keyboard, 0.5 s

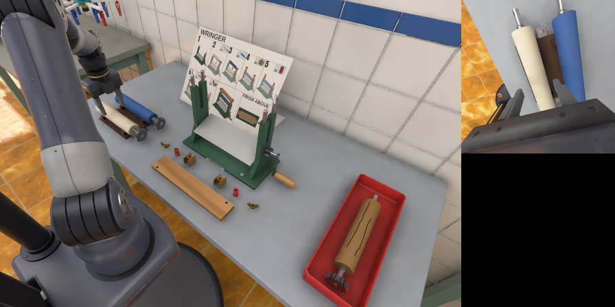R -418 519 713, 0 100 1, 63 -1 77, 62. Camera 607, 1 73 69, 100 -2 0

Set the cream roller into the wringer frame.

> d1 f43 w1
